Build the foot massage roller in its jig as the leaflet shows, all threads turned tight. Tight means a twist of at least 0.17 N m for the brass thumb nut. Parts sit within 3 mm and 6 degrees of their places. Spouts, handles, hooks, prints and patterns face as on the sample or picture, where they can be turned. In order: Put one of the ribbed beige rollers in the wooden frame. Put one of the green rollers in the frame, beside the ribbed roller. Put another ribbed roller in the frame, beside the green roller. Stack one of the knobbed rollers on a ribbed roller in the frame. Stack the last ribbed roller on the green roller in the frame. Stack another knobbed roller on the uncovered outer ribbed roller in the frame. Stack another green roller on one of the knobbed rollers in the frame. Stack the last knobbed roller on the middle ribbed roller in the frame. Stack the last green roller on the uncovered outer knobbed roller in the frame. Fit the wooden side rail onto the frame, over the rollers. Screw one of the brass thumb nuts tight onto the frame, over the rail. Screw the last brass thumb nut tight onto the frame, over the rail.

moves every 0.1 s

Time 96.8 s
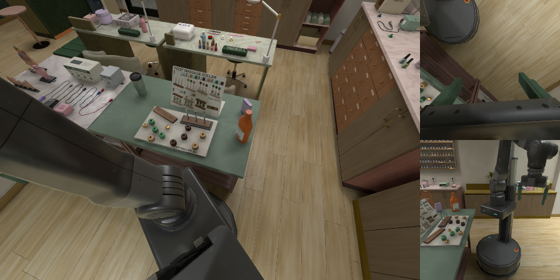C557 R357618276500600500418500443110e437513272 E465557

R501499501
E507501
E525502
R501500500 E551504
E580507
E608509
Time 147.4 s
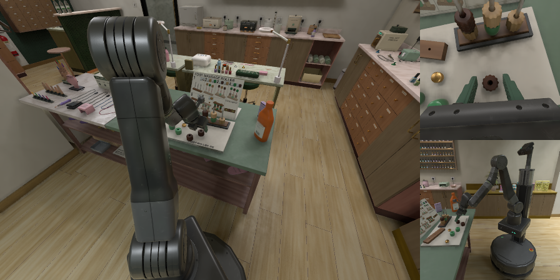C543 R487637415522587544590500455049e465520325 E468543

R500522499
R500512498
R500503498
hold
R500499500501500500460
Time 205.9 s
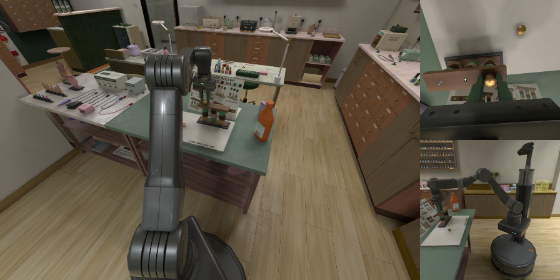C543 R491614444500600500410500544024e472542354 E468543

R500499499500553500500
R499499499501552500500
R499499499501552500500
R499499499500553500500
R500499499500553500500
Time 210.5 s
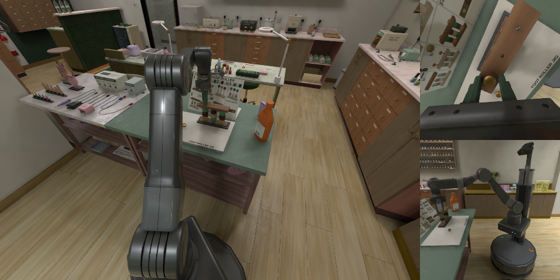C543 R491614444500600500520500402033e472541354 E468543

R500499499500448500500
R500499499500448500500
R499499499500448500500
R499499499500448500500
R500499499500459500500
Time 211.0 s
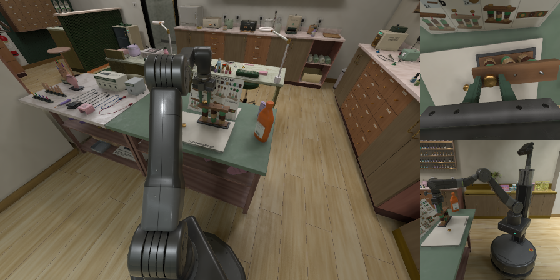C543 R491614444500600500596500470033e472542354 E468543

R500499499500480500500
hold
hold
R500499499501500500486
hold
hold
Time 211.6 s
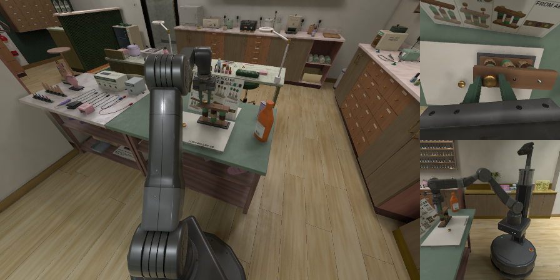C543 R491614444500600500598500480033e472541354 E468543

hold
hold
hold
R499499498500512500494
R499499498500533500500
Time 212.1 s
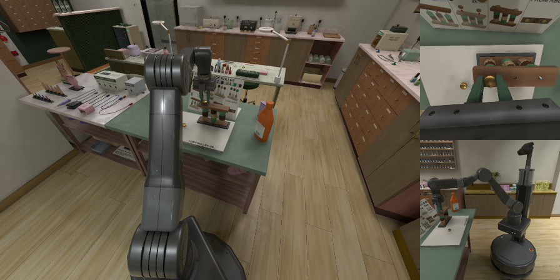C543 R491614444500600500594500467023e472541354 E468543

R499499499500548500500
R500499499500552500500
R499499499500552500500
R499499499500552500500
R499499499500553500500
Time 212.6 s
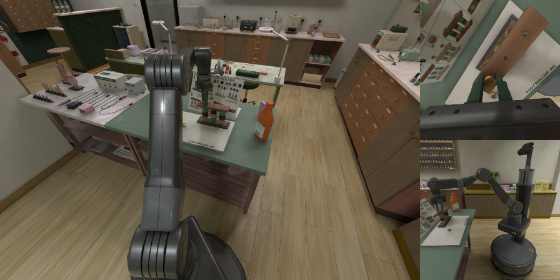C543 R491614444500600500525500403023e471541354 E468543

R499499499500553500500
R499499499500552500500
R499499499500552500500
R499499499500553500500
R499499499500553500500
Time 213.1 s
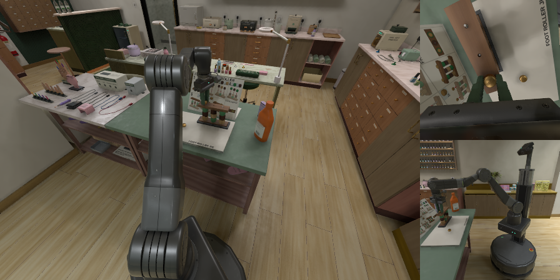C543 R491614444500600500432500427023e471542354 E468543

R499499499501552500500
R499499499501552500500
R499499499500553500500
R499499499500553500500
R500499499501552500500
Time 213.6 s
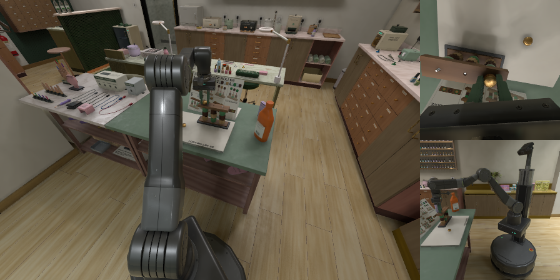C543 R491614443500600500401500517023e471542354 E468543

R500499499501552500500
R500499499500553500500
R499499499500553500500
R499499499500552500500
R500499499500552500500
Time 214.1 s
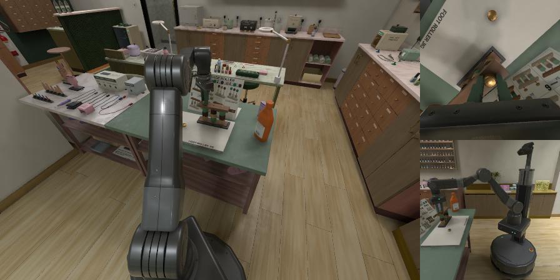C543 R491614444500600500460500592023e471542354 E468543

R500499499501553500500
R500499499501553500500
R500499499500552500500
R500499499500552500500
R500499499500553500500
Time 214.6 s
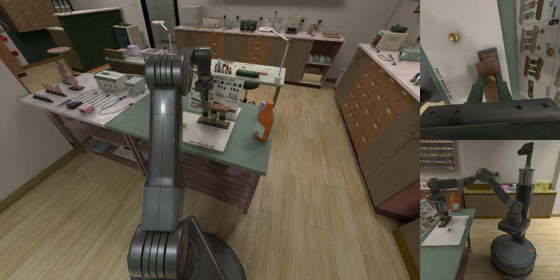C543 R491614444500600500546500589023e472542354 E468543

R500499499500553500500
R500499499500552500500
R500499498500552500500
R500499498500541500500
R499499499500520500500
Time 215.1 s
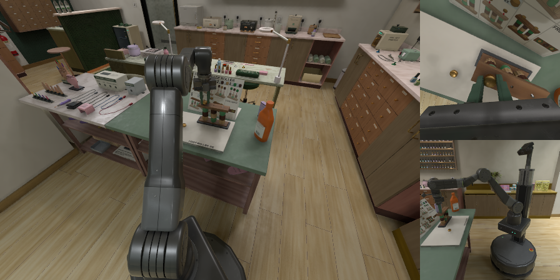C543 R492614444500600500599500513023e472542354 E468543

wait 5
R499498498
hold
hold
hold
R499498499500500500510
R499498499500500500509
hold
hold
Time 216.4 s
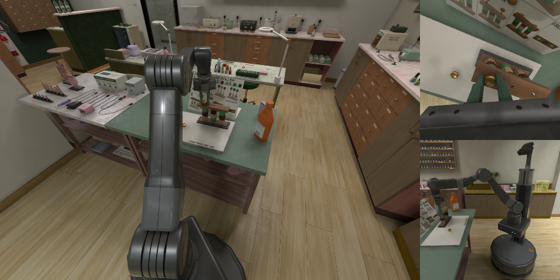C543 R491614443500600500599500512023e471542354 E468543

hold
hold
R500500498500488500500
R500500498500467500500
R500499499501453500500
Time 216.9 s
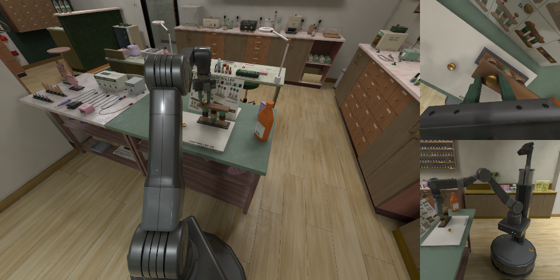C543 R491614443500600500594500535032e471541354 E468543

R500498499501448500500
R500498499500448500500
R500499499500448500500
R500500499500447500500
R500499499500447500500
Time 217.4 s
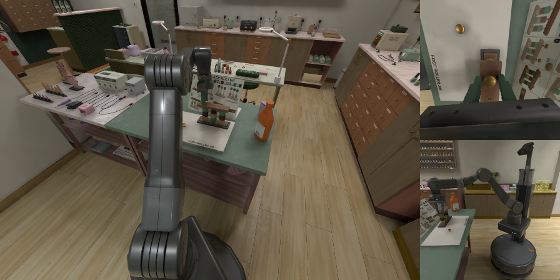C543 R491614443500600500513500599032e471541354 E468543

R500499499500448500500
R500499498500448500500
R499499498500447500500
R499499499500447500500
R500499499500448500500
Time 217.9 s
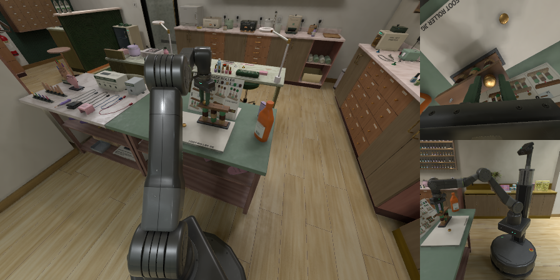C543 R491614443500600500424500565032e471541354 E468543

R500499499500448500500
R500499499500447500500
R499499499500447500500
R500499499500448500500
R500498499500448500500
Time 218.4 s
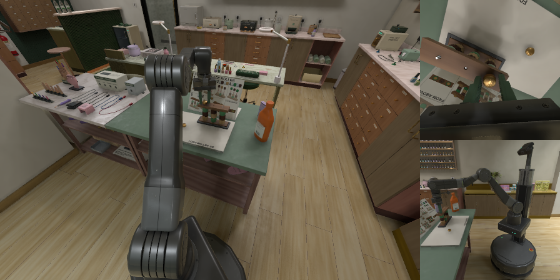C543 R491614443500600500404500472032e472542354 E468543

R500499499501448500500
R499499499501447500500
R500499498500447500500
R500499499500448500500
R500499499500448500500
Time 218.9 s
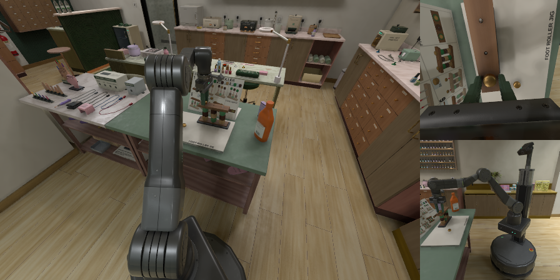C543 R491614444500600500471500404032e472542354 E468543

R499499499500447500500
R499499499501447500500
R500499499501448500500
R500498498500448500500
R500499498500447500500
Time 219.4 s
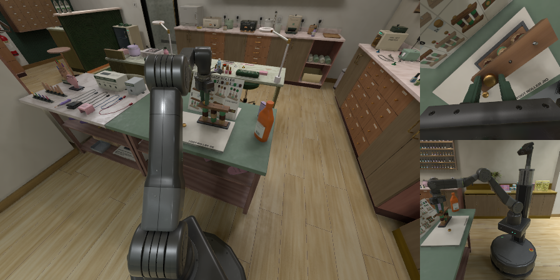C543 R491614443500600500565500424032e472542354 E468543

R500499499501447500500
R500499499501448500500
R500499499500460500500
R499499499500480500500
hold
